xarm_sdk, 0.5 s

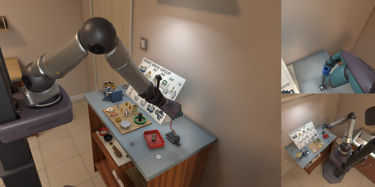R 590 -234 158, 43 26 -86, 56 -83 3, 15, tips 16 30 124, 24 59 126, 6 60 126, -10 41 59, -22 40 53. Base. Camera -29 -757 713, 53 69 -49, 81 -58 6
arm.set_servo_cartesian([590.4, -234.2, 158.1, 177.7, -30.3, 35.3])
arm.set_gripper_position(128)
arm.move_thumb(15.7, 29.8, 124.5)
arm.move_index(24.3, 59.1, 125.6)
arm.move_middle(6.5, 59.6, 125.6)
arm.move_ring(-10.0, 41.3, 58.8)
arm.move_little(-21.7, 40.5, 53.4)
base.move(0.0, 0.0, 0.0)

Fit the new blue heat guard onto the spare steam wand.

arm.set_servo_cartesian([590.7, -235.0, 118.0, 177.0, -30.4, 35.7])
arm.set_gripper_position(4)
arm.move_thumb(15.7, 35.8, 123.5)
arm.move_index(23.0, 56.3, 124.7)
arm.move_middle(6.0, 56.6, 124.7)
arm.move_ring(-9.9, 41.3, 59.8)
arm.move_little(-20.7, 40.5, 54.4)
base.move(-0.1, 0.0, 0.0)
